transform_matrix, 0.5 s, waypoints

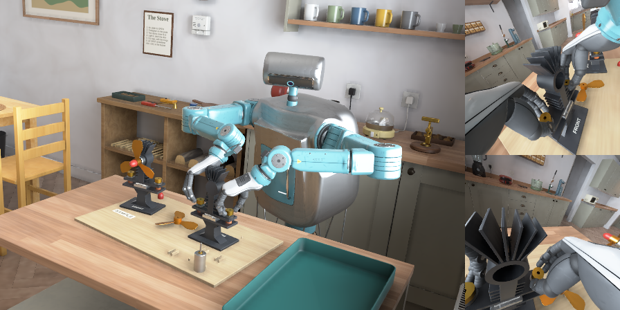R 560 127 130, 16 39 -91, 92 -38 0, 24, tips 15 27 124, 21 66 125, 4 65 125. L 522 236 131, -9 -33 -94, -97 25 0, 21, tips 17 -29 124, 22 -65 126, 4 -66 125. Base. Camera 1312 1338 707, -55 -78 -29, -83 56 7
right matrix: 0.350 0.923 0.160 0.560 0.839 -0.385 0.385 0.127 0.417 -0.001 -0.909 0.130; gripper: 0.024; thumb: 0.015 0.027 0.124; index: 0.021 0.066 0.125; middle: 0.004 0.065 0.125
left matrix: -0.231 -0.969 -0.086 0.522 -0.910 0.247 -0.333 0.236 0.344 0.002 -0.939 0.131; gripper: 0.021; thumb: 0.017 -0.029 0.124; index: 0.022 -0.065 0.126; middle: 0.004 -0.066 0.125
base: 0.000 0.000 0.000

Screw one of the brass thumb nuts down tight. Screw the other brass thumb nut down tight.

right matrix: 0.275 0.953 0.125 0.560 0.866 -0.302 0.398 0.127 0.417 -0.001 -0.909 0.130; thumb: 0.015 0.028 0.124; index: 0.021 0.067 0.125
left matrix: -0.151 -0.987 -0.057 0.522 -0.927 0.161 -0.340 0.236 0.344 0.001 -0.939 0.131; gripper: 0.029; thumb: 0.016 -0.025 0.124; index: 0.021 -0.069 0.126; middle: 0.004 -0.069 0.126
